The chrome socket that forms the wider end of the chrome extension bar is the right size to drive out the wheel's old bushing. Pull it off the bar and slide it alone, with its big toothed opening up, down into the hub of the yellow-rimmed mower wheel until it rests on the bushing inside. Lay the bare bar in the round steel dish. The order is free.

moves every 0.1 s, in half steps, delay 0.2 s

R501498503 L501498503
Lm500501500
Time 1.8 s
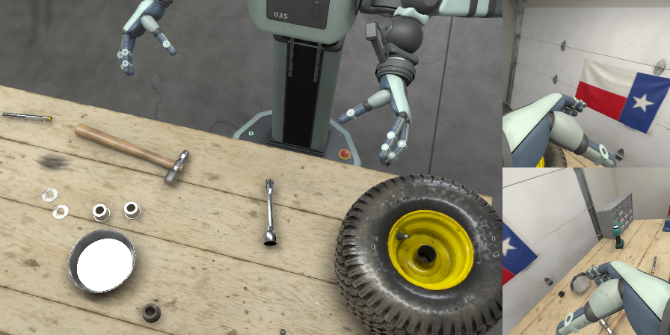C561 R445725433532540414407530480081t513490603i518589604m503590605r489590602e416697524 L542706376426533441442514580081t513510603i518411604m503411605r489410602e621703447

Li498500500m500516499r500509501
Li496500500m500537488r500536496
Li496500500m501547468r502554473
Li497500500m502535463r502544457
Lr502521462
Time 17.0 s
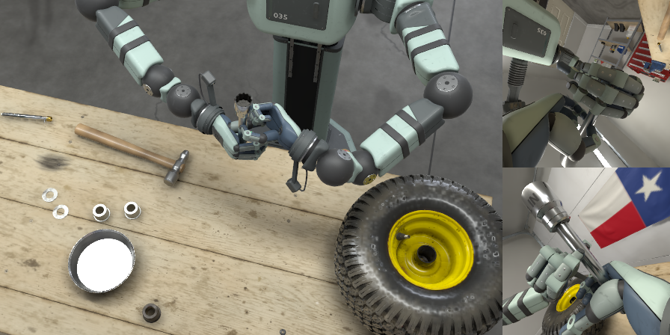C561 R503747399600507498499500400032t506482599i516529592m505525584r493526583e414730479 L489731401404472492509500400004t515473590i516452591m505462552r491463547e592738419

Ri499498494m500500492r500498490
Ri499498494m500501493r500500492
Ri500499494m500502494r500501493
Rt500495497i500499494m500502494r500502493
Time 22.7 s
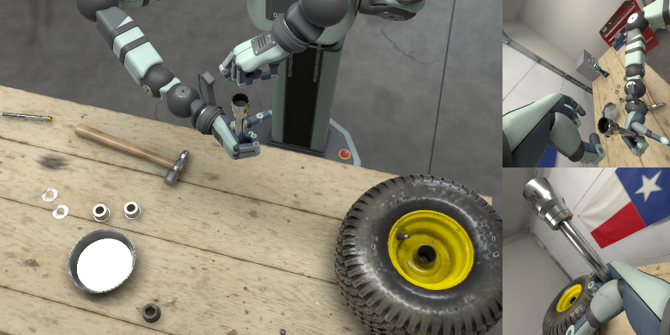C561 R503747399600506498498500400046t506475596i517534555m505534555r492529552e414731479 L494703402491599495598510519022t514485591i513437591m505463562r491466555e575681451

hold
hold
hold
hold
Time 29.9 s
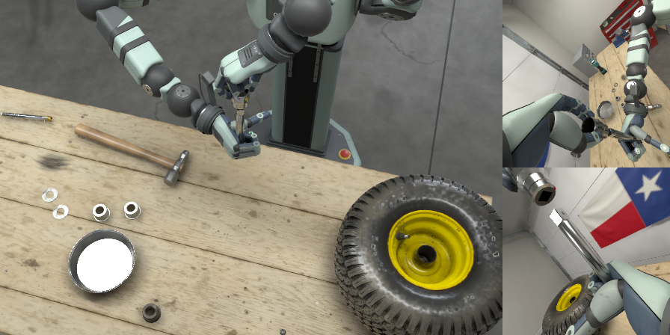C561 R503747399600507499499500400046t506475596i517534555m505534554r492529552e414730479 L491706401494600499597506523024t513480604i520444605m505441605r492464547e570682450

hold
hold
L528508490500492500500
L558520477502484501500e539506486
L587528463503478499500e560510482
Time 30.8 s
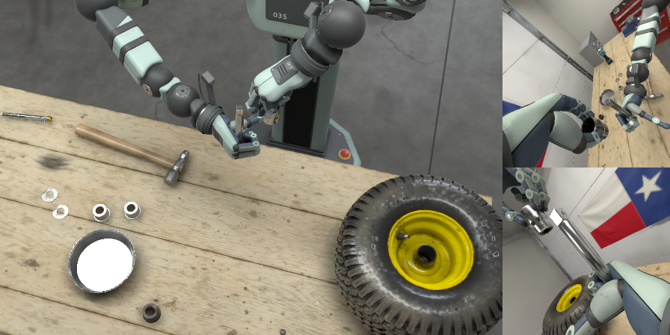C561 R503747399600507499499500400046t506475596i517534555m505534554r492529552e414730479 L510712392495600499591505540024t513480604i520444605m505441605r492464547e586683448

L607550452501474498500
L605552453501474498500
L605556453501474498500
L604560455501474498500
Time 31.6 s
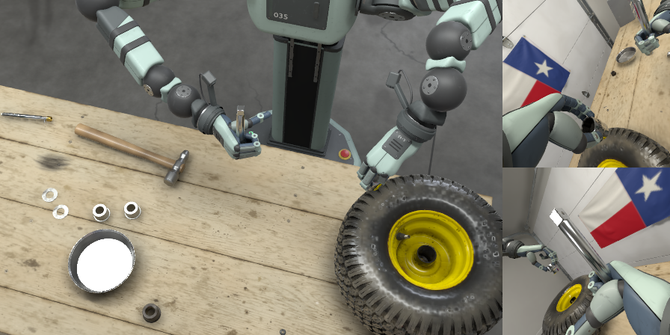C561 R503747399600507498499500400046t506475596i517534555m505534554r492529552e414730479 L555736370496600501569502572024t513480604i520444605m505441605r492464547e611695446

L588578462501478498500
L580584465501478498500
L572590468501480498500
L555588478501482498500
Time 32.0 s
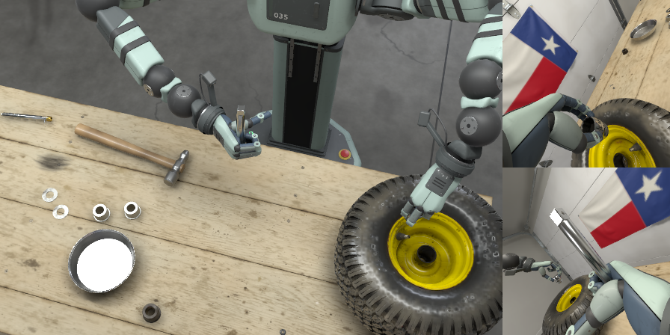C561 R503747399600507498498500400046t506475596i517534555m505534554r492529552e414730479 L573751362497600501558501581024t513480604i520444605m505441605r492464547e617702444

L533580488500486500500
L514568497500492500500
L503552503500494500500
L498526506
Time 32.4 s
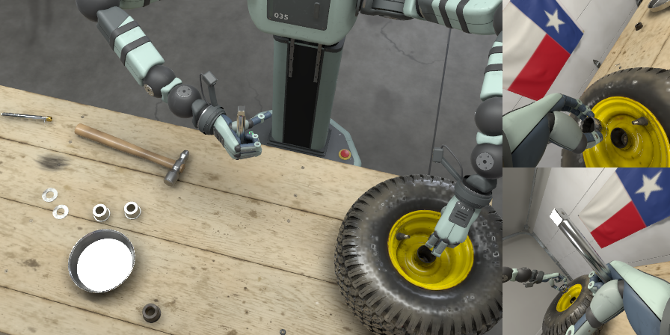C561 R504747399600507498498500400046t506475596i517534555m505534554r492529552e414730479 L585770356497600502547500588024t513480604i520444605m505441605r492464547e621711441

L498506506
hold
hold
hold
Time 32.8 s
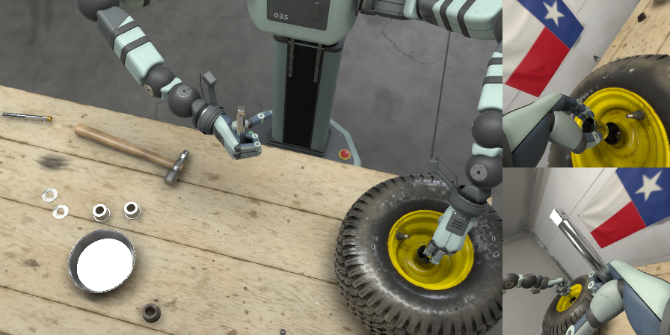C561 R503747399600507498498500400046t506475596i517534555m505534554r492529552e414730479 L586778355497600502544500590024t513480604i520444605m505441605r492464547e622714440

hold
hold
L497494503
L495494502
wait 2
Lt503468487i497517494
L500498504
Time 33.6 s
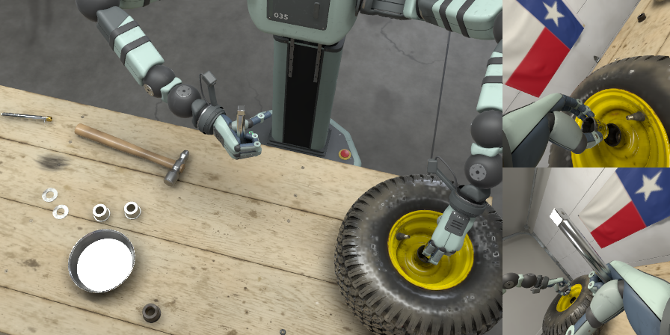C561 R503747399600507498499500400046t506475596i517534555m505534554r492529552e414730479 L585777355497600502544500590024t513480604i520444605m505441605r492464547e622714440

L499500506
L499502508
L497504507
L497504507
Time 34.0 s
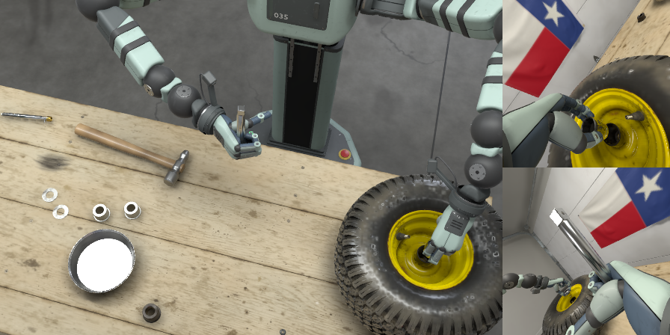C561 R503747399600507499499500400046t506475596i517534555m505534554r492529552e414730479 L585778356497600502544500590025t513480604i519444605m505441605r492464547e622714440

L499506508
L499506508
L499506508498502499500
L499504508
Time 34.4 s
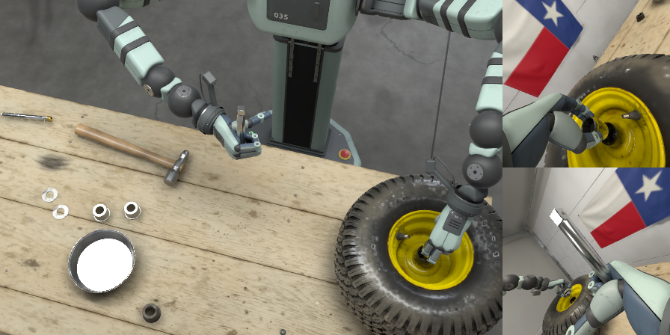C561 R503747399600507498499500400046t506475596i517534555m505534554r492529552e414730479 L585780357497600502544500590025t513480604i519444605m505441605r492464547e623714441

L499504506
L498506506
L498510504
L498508504
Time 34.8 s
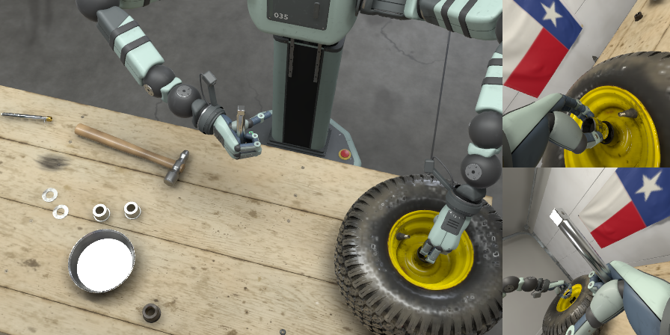C561 R503747399600507498499500400046t506475596i517534555m505534554r492529552e414730479 L585781357497600501545500589025t513480604i519444605m505441605r492464547e623715441

L501508503
L500508504
L500508504
L498508504
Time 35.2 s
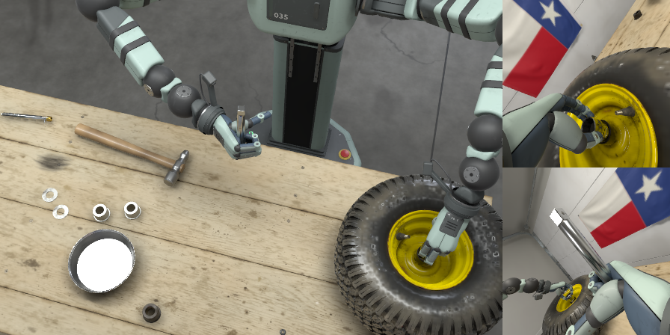C561 R503747399600507498499500400046t506475596i517534555m505534554r492529552e414730479 L585784357497600501545500589025t513480604i519444605m505441605r492464547e624716441

L498508504
L498508504
L498508504
L499508502
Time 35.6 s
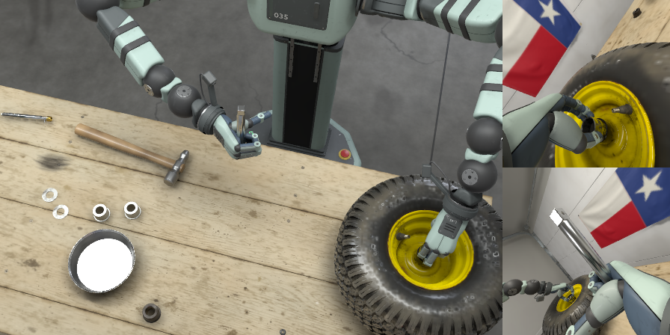C561 R503747399600507498499500400046t506475596i517534555m505534554r492529552e414730479 L585787357498600501545500589025t513480604i519444605m505441605r492464547e624717440

L499508502
L498508504
hold
hold
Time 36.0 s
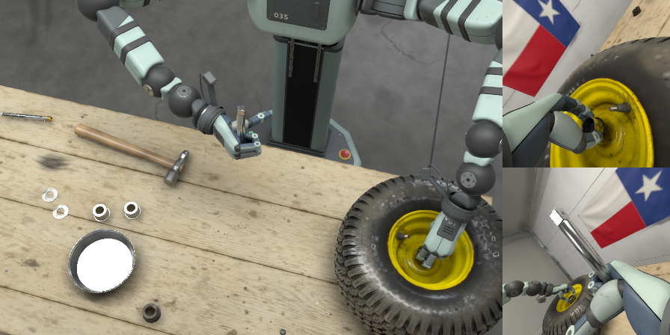C561 R503747399600507498499500400046t506475596i517534555m505534554r492529552e414730479 L585789357498600501545500589024t513480604i519444605m505441605r492464547e624718440

hold
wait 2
L500498504t502474491i499514495m500515494
Lt500490498i500505499m500506498
Lt500501500i499500500m500500501
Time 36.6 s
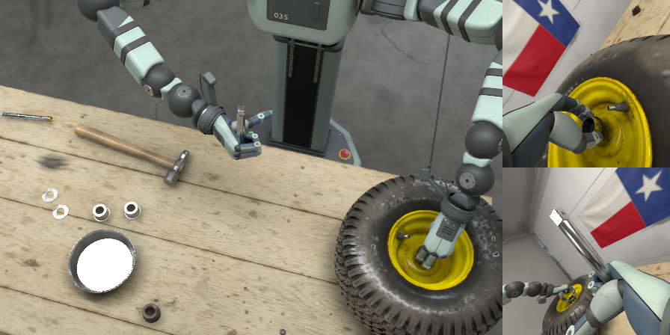C561 R503747399600507499499500400046t506475596i517534555m505534554r492529552e414730479 L585789357498600501545500589024t513480604i519444605m505441605r492464547e624718440

Li499499500m500499500
Li499499500m500499500
L498498504t500500499i500499500m500499500
Lt500502500i500498500m500498500
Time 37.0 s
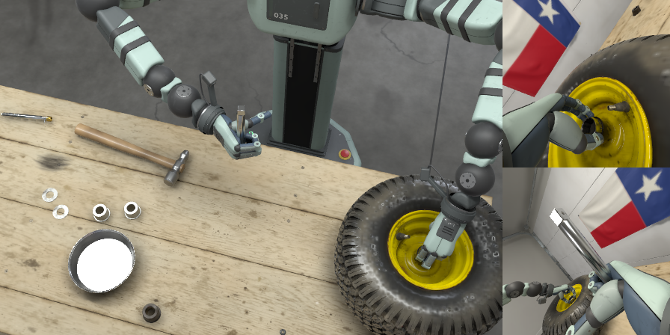C561 R503747399600507498499500400046t506475596i517534555m505534554r492529552e414730479 L585789357497600501545500589028t512482605i519443606m505440606r492464547e624718440

Lt500506500i500493500m500493500r500501502
Lt500508500i500491500m500489500r500501504
Lt500505500m501492500r500502505
Li501497500m501498500r500501505
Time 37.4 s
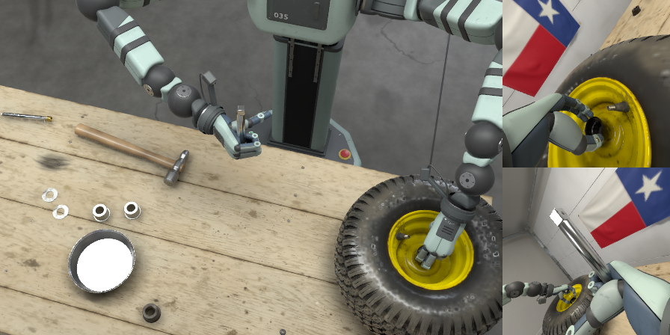C561 R503747399600507498499500400046t506475596i517534555m505534554r492529552e414730479 L585789357497600501545500589033t512484604i519440606m505437605r492464548e624718440

Lm500502500r500501504
Lm500503500r500500503
Lt500499500
hold
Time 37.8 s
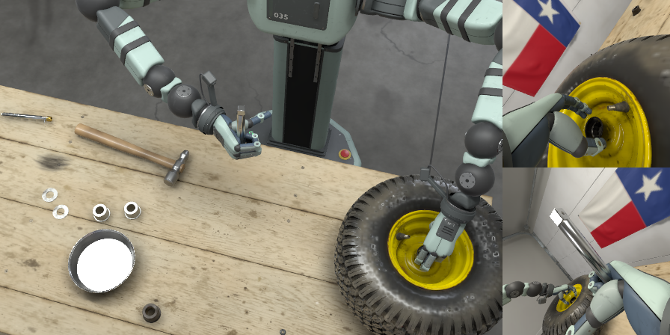C561 R503747399600507498499500400046t506475596i517534555m505534554r492529552e414730479 L585789357497600501545500589045t512489604i520433606m505430605r492466554e624718440

Lm500501500
hold
L500494504t500499500i500501500m500502500
L501470503t501495500i500503500
L498442504t500499500i500501500e496484505
L486414507
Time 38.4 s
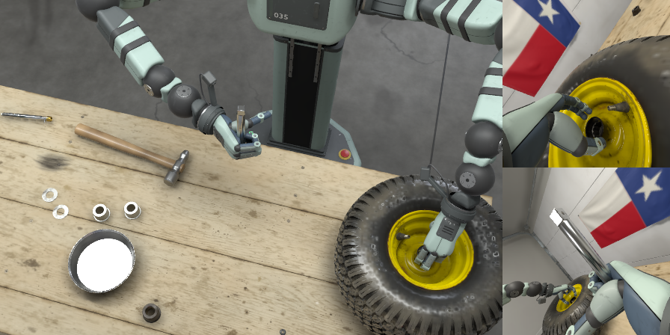C561 R503747399600507498499500400046t506475596i517534555m505534554r492529552e414730479 L585787357497600501545500589041t512487604i520434606m505434605r492466555e624717440

L472394514500502500500t500501500
L453390523
L436398533500504500500
L420410540
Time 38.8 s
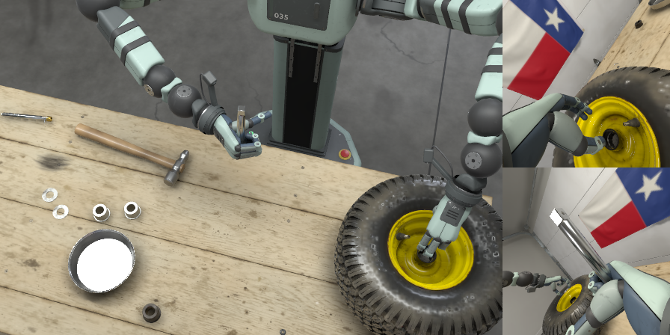C561 R504747399600507499499500400046t506475596i517534555m505534554r492529552e414730479 L581769359497600501546501589040t513487604i520434606m505434605r492466555e622712442

L412420543499504502500
L407428545499504502500
L405432549500504500500e458462502
L403434550498504499500
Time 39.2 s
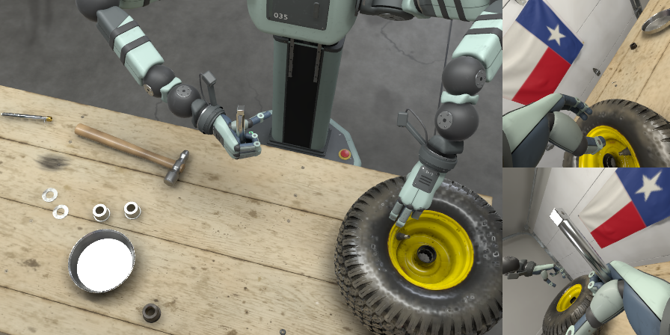C561 R503747399600507499499500400046t506475596i517534555m505534554r492529552e414731479 L564751367496600500548501588040t513487604i520434606m505434605r492466555e617701445

L402436547497504501500
L402434547499504502500
L403436550499504502500
L403436548499504502500
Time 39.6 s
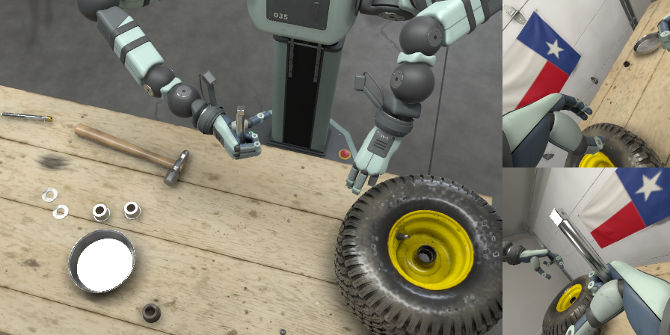C561 R503747399600507499499500400046t506475596i517534555m505534554r492529552e414730479 L540735378496600500551502586040t513487604i520434606m505434605r492466555e604690447

L402434547499504502500
L403436548499504502500
L403436548499504502500
L403438548498504499500
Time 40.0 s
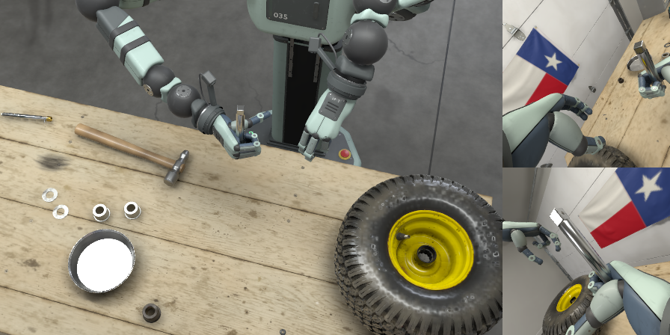C561 R503747399600507498499500400046t506475596i517534555m505534554r492529552e414730479 L521723387496600499553503585040t513487604i520434606m505434605r492466555e592683450

L406442547498504499500
L414454544499504502500
L425470538499504502500
L450498526499504502500
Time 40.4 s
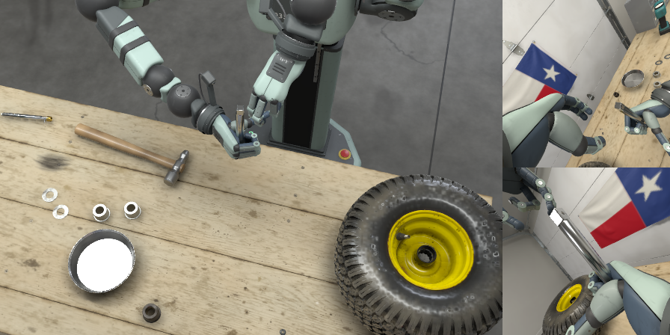C561 R503747400600506499499500400046t506475596i517534555m505534554r492529552e414730479 L500711397496600499556504583040t513487604i520434606m505434605r492466555e574678456

L477524514e490510483
L496524505499502502500
hold
hold
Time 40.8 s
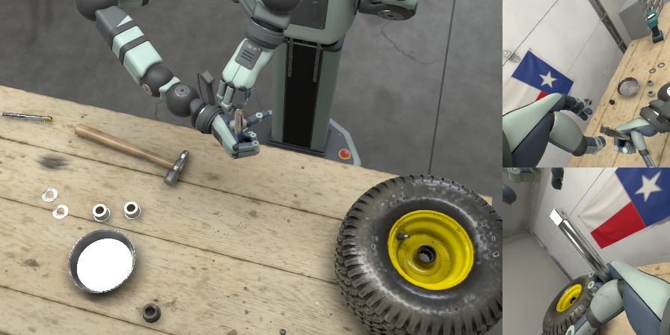C561 R503747400600506498499500400046t506475596i517534555m505534554r492529552e414730479 L490712401495600498558504582040t513487604i520434606m505434605r492466555e565678458

hold
L500498504
hold
hold
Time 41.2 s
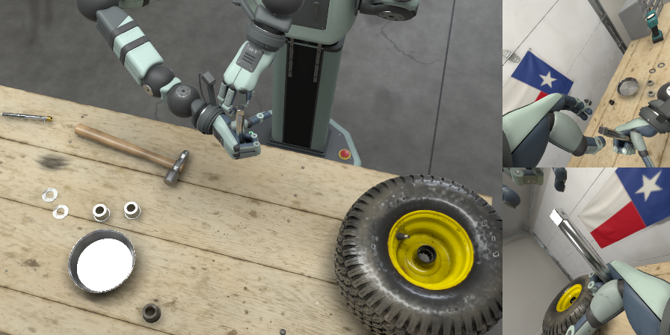C561 R503747400600506498499500400046t506475596i517534555m505534554r492529552e414730479 L490712401495600498558505581040t513487604i520434606m505434605r492466555e565678457

hold
hold
hold
L505498504
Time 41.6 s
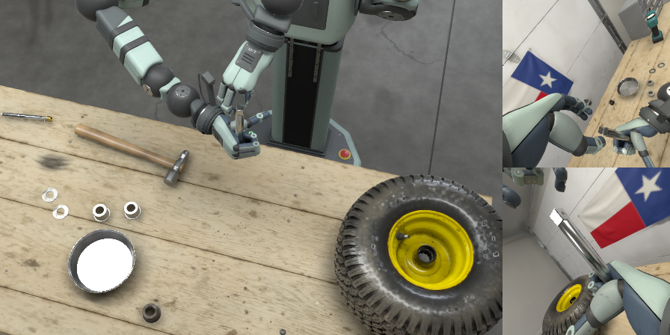C561 R503747399600506498498500400046t506475596i517534555m505534554r492529552e414730479 L490712401495600498558505581040t513487604i520434606m505434605r492466555e565678457

L507500503
hold
L506500502
hold
hold
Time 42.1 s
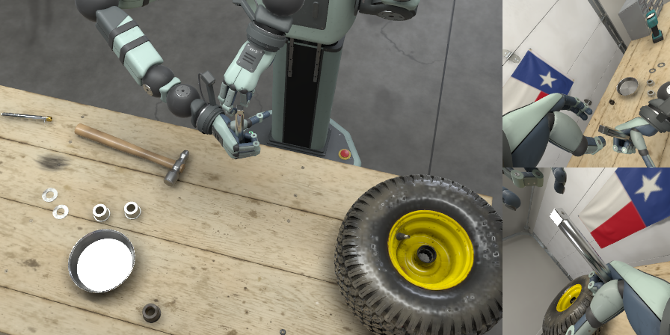C561 R503747400600506498499500400046t506475596i517534555m505534554r492529552e414730479 L490712401495600498558505581040t513487604i520434606m505434605r492466555e566678456

L501516503499500497500t500498500i500503500m500502500
L500532500t500495500i500506500m500505500
L500540500499500497500m500505500
L502538501t500496500i500506500m500505500
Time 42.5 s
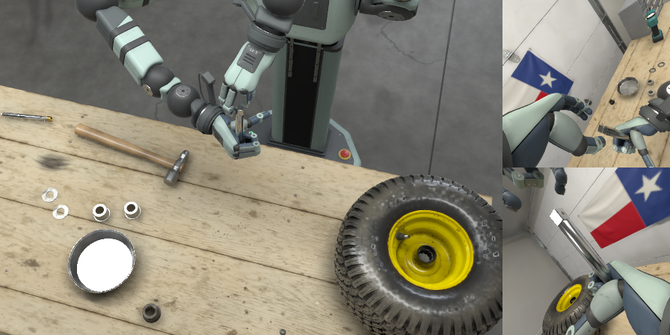C561 R503747400600506498499500400046t506475596i517534555m505534554r492529552e414730479 L490714401495600498558504582039t513487604i520435606m505435605r492466555e566678456

L502534501t500496500i500506500m500505500
L503526503t500496500i500506500m500505500
L503514503t500496500i500507500m500505500
Lt500496500i500507500m500505500
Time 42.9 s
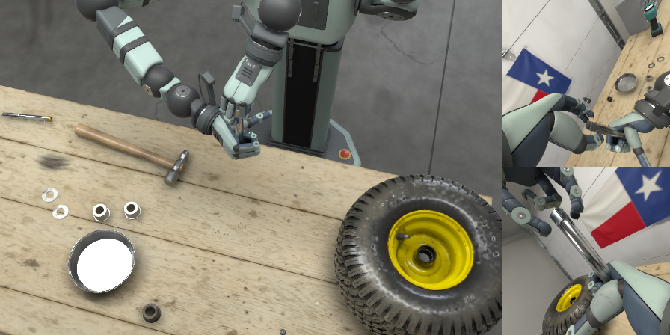C561 R503747399600506498499500400046t506475596i517534555m505534554r492529552e414730479 L490722400497600497558504582027t513482604i520443606m505441605r492466555e567680453

L503500503t500496500i500507500m500506500
Lt500496500i500507500m500506500
Lt500496500i500507500m500506500
Lt500495500m500506500
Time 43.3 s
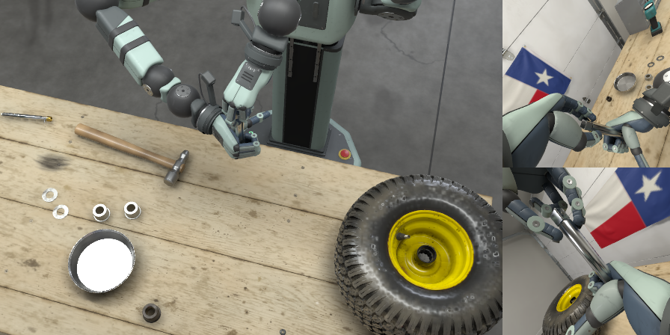C561 R503747400600506498499500400046t506475596i517534555m505534554r492529552e414730479 L490724401497600497558504582015t513477604i520451606m505447606r492466555e568680452

Lt500495499i499505498m500503499
Lt501486495i497508496m500506496r500500498
Lt502476490i496512494m499510493
Lt503475489i496512494m499511493r500500497
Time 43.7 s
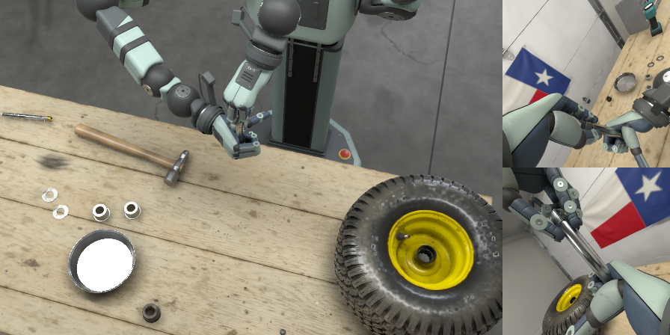C561 R503747399600507498498500400046t506475596i517534555m505534554r492529552e414730479 L490724401497600497558504582009t513475605i521455606m505452606r492466555e568680452

Lm499512494
Li497513495m499514494r500500498
Lt503477491r500500498
Lt503478491m501514493r500500498
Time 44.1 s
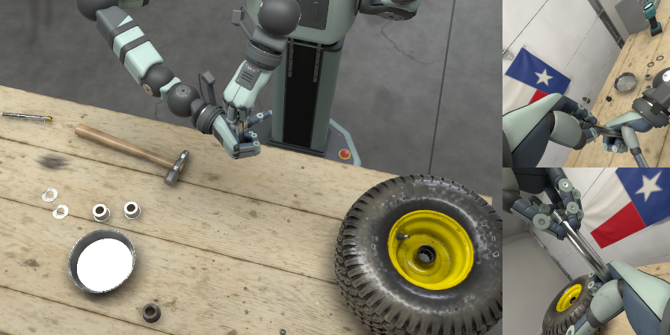C561 R503747399600507498499500400046t506475596i517534555m505534554r492529552e414730479 L490724401497600497558504581006t512472604i519456605m505451605r492466552e568680452

Lt503478491m503515492r500500498
hold
Li498509496m497516491r500499498
Rt498500500i501501498m500500498r499503497 Lt503481491i498510495m497511495
